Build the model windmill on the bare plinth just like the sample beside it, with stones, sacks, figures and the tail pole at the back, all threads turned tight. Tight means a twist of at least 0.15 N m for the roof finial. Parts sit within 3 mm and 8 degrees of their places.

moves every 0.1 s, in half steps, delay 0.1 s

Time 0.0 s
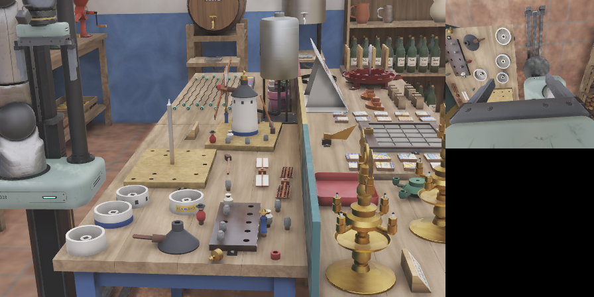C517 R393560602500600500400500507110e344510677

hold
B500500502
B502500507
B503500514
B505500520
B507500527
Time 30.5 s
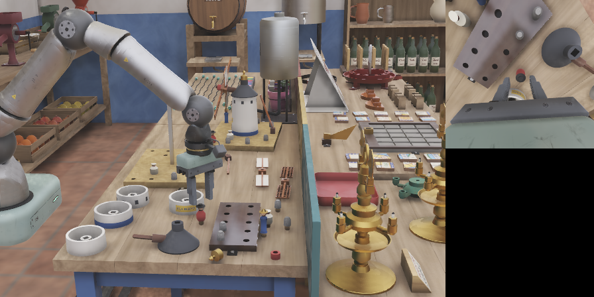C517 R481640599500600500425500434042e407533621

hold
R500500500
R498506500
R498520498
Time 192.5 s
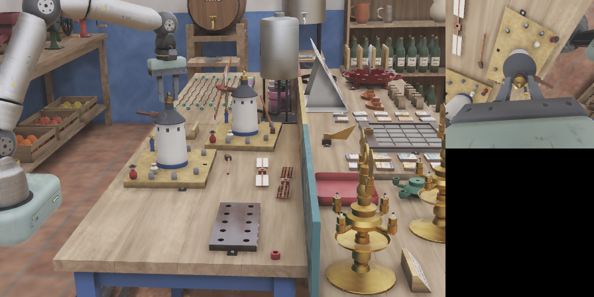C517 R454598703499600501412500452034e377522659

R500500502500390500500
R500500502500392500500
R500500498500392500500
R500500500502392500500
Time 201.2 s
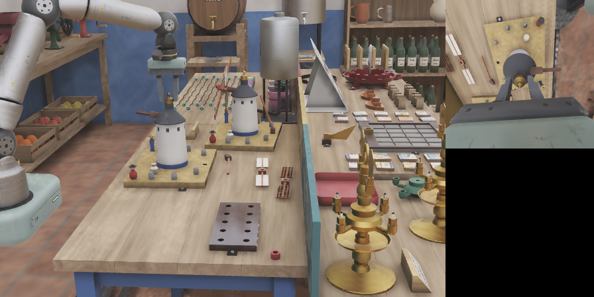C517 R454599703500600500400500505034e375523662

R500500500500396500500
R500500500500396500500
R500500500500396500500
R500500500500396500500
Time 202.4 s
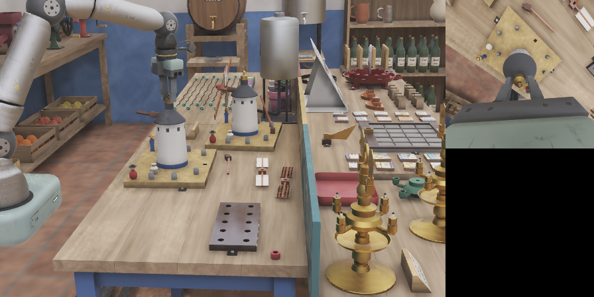C517 R454599703499600500571500429034e381522653

R500500500500394500500
R500500500500396498500e505500495
R500500500502396500500
R498500500500412500500
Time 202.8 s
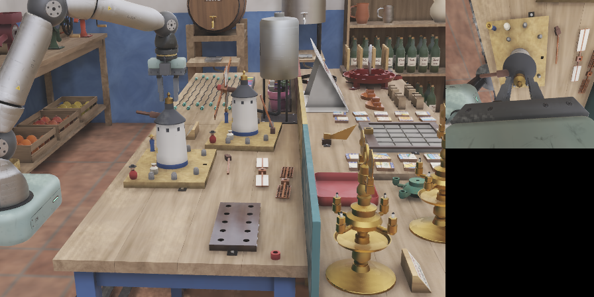C517 R454598703500600500600500500034e383522650

R502500498500452500500
hold
R500500500
hold
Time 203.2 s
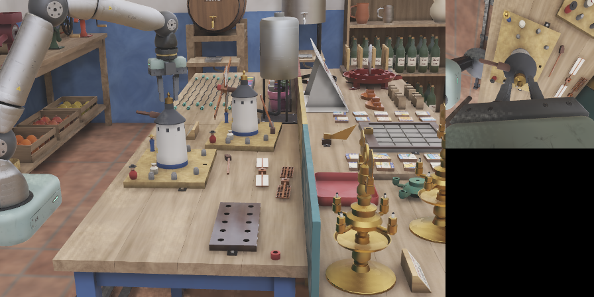C517 R454599703499600500595501531034e384522649

hold
hold
R500502500
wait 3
R500500500500500500466
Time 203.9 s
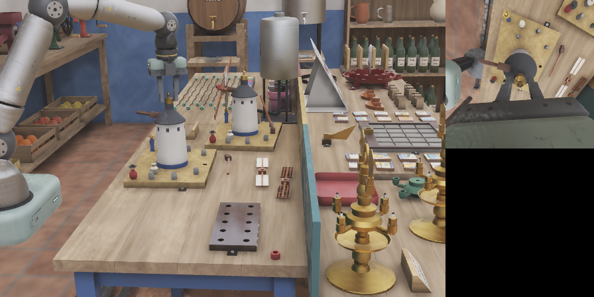C517 R454599703499600500595501531034e384522649

hold
hold
hold
R498500500500514500500
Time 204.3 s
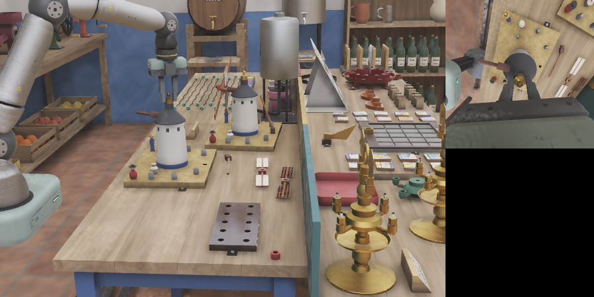C517 R454599703499600500595501531025e384522649

R498500500500550500500
R498500500500578500500
R498500500498590500500
R498500500498592500500
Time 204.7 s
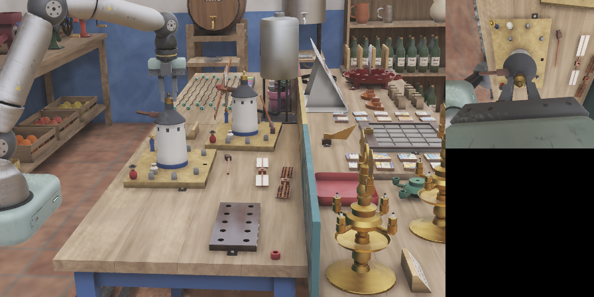C517 R454599703499600501599501490025e383522650

R500500500500592500500
R500500500500592500500
R500500500500590500500
R500500500500584500500
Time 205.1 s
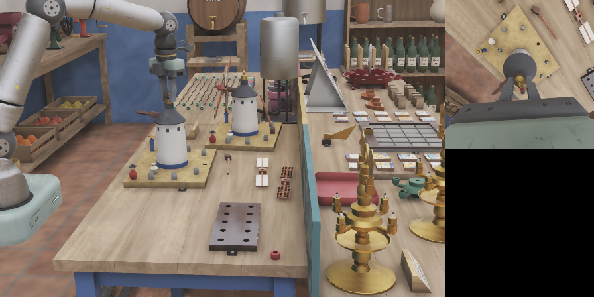C517 R454599703500600500570500428025e381522652

R500500500500570500500
R500500500500556500500
R500500500500550502500
R500500498500550502500
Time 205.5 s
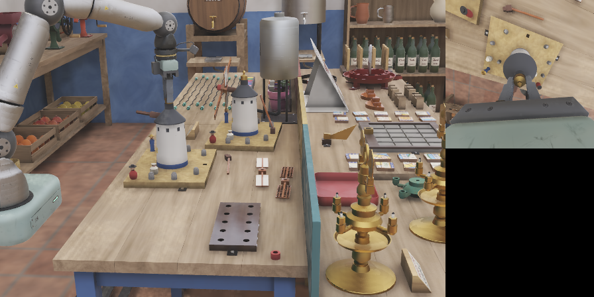C517 R454599703500600500526501403025e380522654

R500500498500550500500e492500513
R500500498500550500500
R500500498498550500500
R500500498498550500500
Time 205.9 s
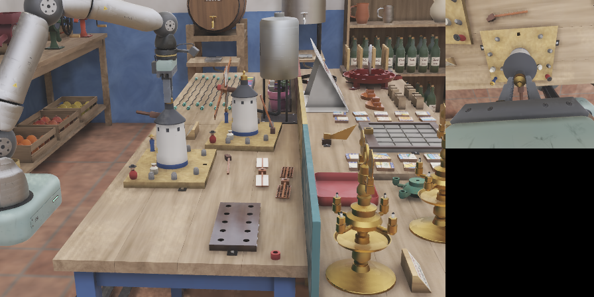C517 R454599703499600501488501401025e379522656

R500500498500550500500
R500500498500550500500
R500500498498550500500
R500500498498550500500
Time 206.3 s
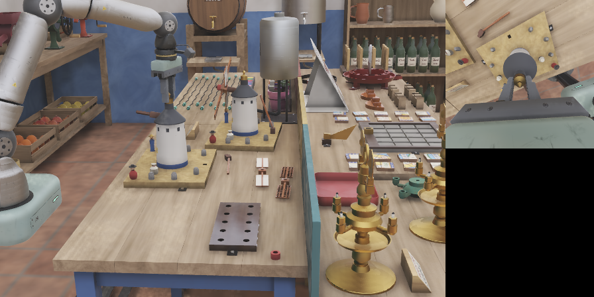C517 R454599703500600501452500412025e378522657

R500500496500552500500
R500500498500552500500
R500500498500550502500
R500500498500546502500
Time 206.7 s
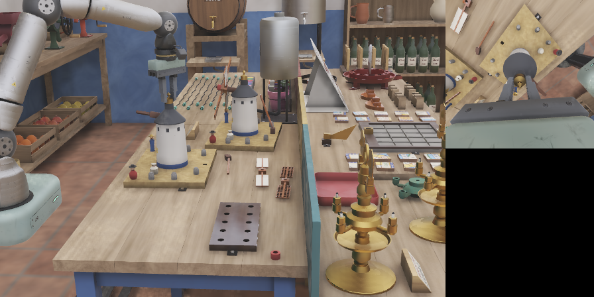C517 R454599703499600501420500440025e377522659

R500500498498534500500
R498500498498522500500
R498500500500516500500
R498500498500516500500
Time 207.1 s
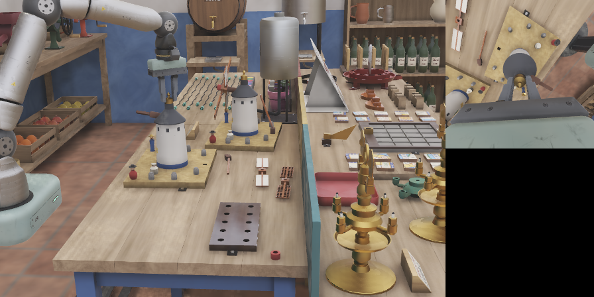C517 R454599703500600500410500456026e377523660

R498500498500518500500
R498500500500522502500
R498500500500534502500
R498500500500546500500
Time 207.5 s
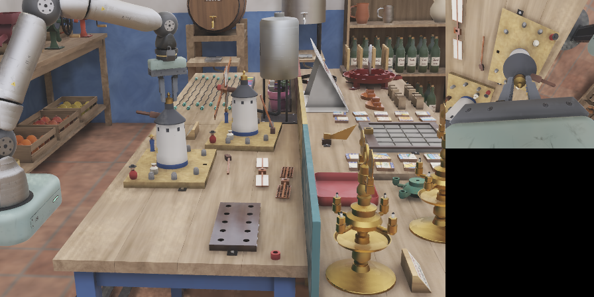C517 R454599703499600501404500471026e376523660

R498500500500550500500
R498500500498552502500
R498500500498552502500
R498500500500542500500
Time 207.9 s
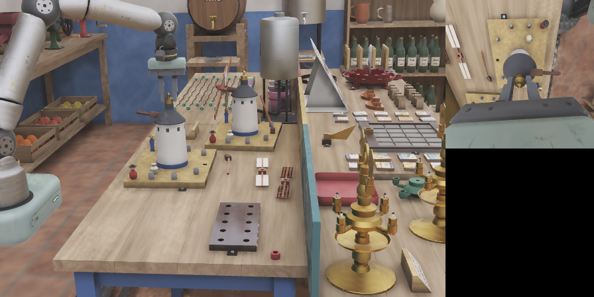C517 R454599703500600500400500508026e375523662

R500500500500522500500
hold
hold
R500500500500524500500
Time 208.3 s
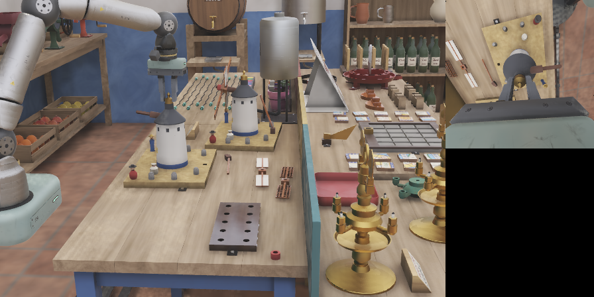C517 R454599703500600500403500523025e375523663

R500500500500546500500
R500500500500552500500e492504513
R500500500500552500500
R500500500500554500500
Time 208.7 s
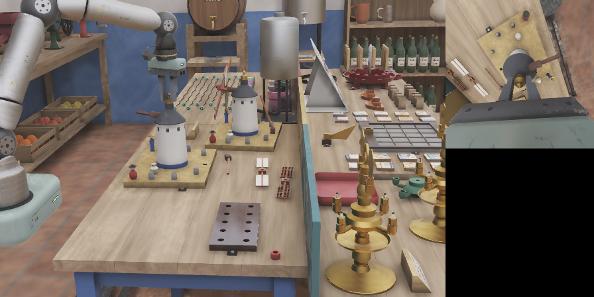C517 R454599703500600500414500552026e374524664

R500500500500550502500
R500500500500530502500
R500500500500510500500
hold
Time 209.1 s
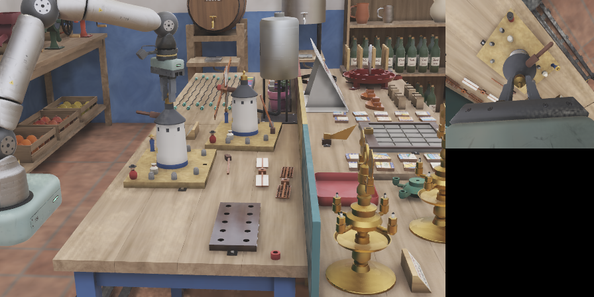C517 R454599703499600500432499574025e373524666

hold
R500500500500500500510
R500500500500500500509
hold
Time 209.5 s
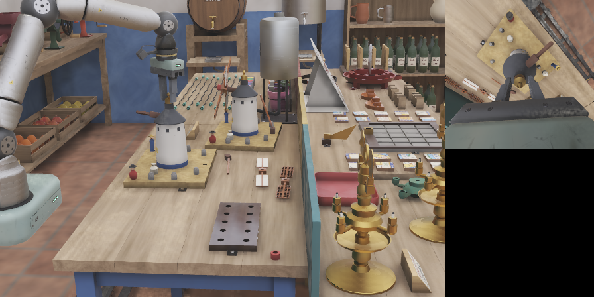C517 R454599703499600500433499574034e373524666

hold
R500500500500480500500
R500500500500442500500
R500500498500416500500
R500500500502410500500
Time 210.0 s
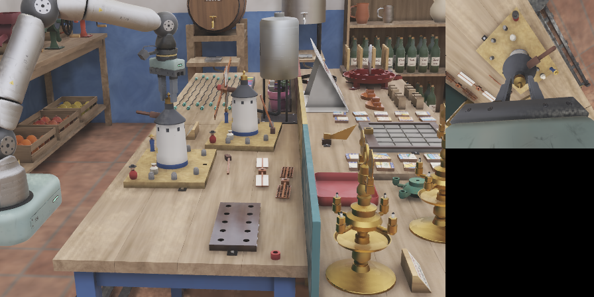C517 R454599703499600500414499551034e374524664

R500500500502410500500
R500500500500408500500
R500500500500428500500
R500500500500466500500
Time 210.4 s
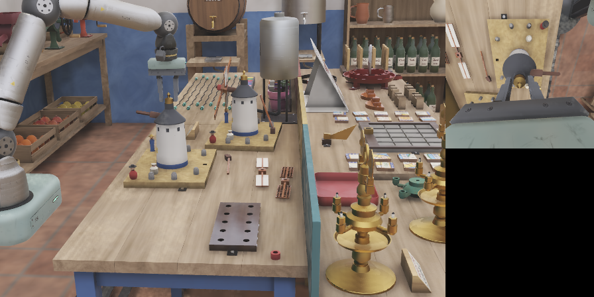C517 R454599703499600500400499493034e376523661

hold
hold
R500500500500500500466
hold
